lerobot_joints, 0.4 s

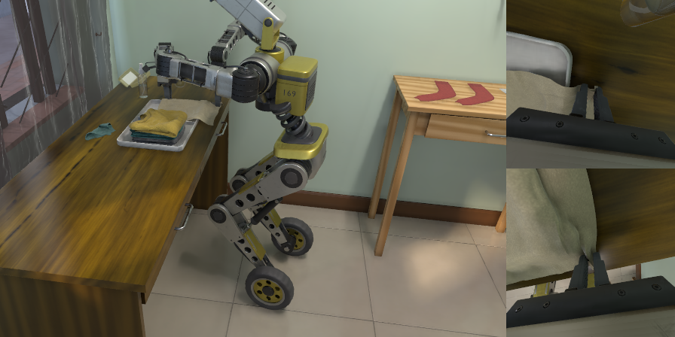R joints 102 41 -107 135 89 -77 82, 288 -122 763, 0 0 -100, 20 -98 0, 11. L joints 92 -6 -100 57 98 -83 73, 496 -69 763, -1 0 -100, 20 -98 0, 12. Torso joints 241. Base. Camera -402 1469 1484, 27 -82 -51, -94 -34 5
{"right_j1.pos": 101.6, "right_j2.pos": 41.0, "right_j3.pos": -107.3, "right_j4.pos": 135.4, "right_j5.pos": 89.3, "right_j6.pos": -77.1, "right_j7.pos": 81.6, "right_grip.pos": 10, "left_j1.pos": 92.4, "left_j2.pos": -5.5, "left_j3.pos": -99.6, "left_j4.pos": 56.7, "left_j5.pos": 97.8, "left_j6.pos": -83.2, "left_j7.pos": 73.1, "left_grip.pos": 11, "t1.pos": 240.8, "forward.pos": 0.0, "left.pos": 0.0, "turn_left.pos": 0.0}

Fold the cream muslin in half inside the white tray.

{"right_j1.pos": 101.4, "right_j2.pos": 40.7, "right_j3.pos": -107.6, "right_j4.pos": 135.0, "right_j5.pos": 89.3, "right_j6.pos": -77.3, "right_j7.pos": 81.5, "right_grip.pos": 4, "left_j1.pos": 92.0, "left_j2.pos": -5.7, "left_j3.pos": -99.8, "left_j4.pos": 56.7, "left_j5.pos": 97.5, "left_j6.pos": -82.9, "left_j7.pos": 73.3, "left_grip.pos": 10, "t1.pos": 240.3, "forward.pos": -0.1, "left.pos": 0.0, "turn_left.pos": 0.0}
